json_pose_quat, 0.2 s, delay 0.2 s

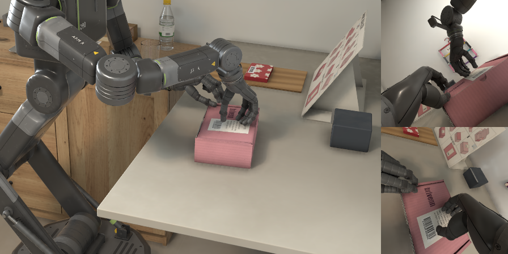R 531 -59 937, -21 -9 -97, 68 70 -21, 41, tips 15 20 124, 21 74 125, 3 77 126, -13 74 122, -27 77 109. L 457 42 932, 81 -12 -57, -57 8 -82, 11, tips 15 -35 123, 24 -62 126, 6 -62 125, -10 -40 66, -21 -39 59. Base. Camera 821 -1547 1680, -24 86 -46, 96 28 4
{"right": {"position": [0.531, -0.059, 0.937], "rotation": [0.082, -0.376, -0.920, 0.080], "gripper": 0.041, "thumb": [0.015, 0.020, 0.124], "index": [0.021, 0.074, 0.125], "middle": [0.003, 0.077, 0.126], "ring": [-0.013, 0.074, 0.122], "little": [-0.027, 0.077, 0.109]}, "left": {"position": [0.457, 0.042, 0.932], "rotation": [0.301, -0.579, 0.671, -0.352], "gripper": 0.011, "thumb": [0.015, -0.035, 0.123], "index": [0.024, -0.062, 0.126], "middle": [0.006, -0.062, 0.125], "ring": [-0.010, -0.040, 0.066], "little": [-0.021, -0.039, 0.059]}, "base": [0.000, 0.000, 0.000]}

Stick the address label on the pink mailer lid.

{"right": {"position": [0.468, -0.057, 0.927], "rotation": [0.099, -0.466, -0.876, 0.074], "gripper": 0.047, "index": [0.021, 0.075, 0.125], "middle": [0.005, 0.087, 0.128], "ring": [-0.013, 0.075, 0.121]}, "left": {"position": [0.457, 0.042, 0.923], "rotation": [0.301, -0.579, 0.671, -0.351], "gripper": 0.036, "thumb": [0.017, -0.011, 0.126], "middle": [0.006, -0.061, 0.125], "ring": [-0.010, -0.040, 0.065], "little": [-0.021, -0.039, 0.058]}}
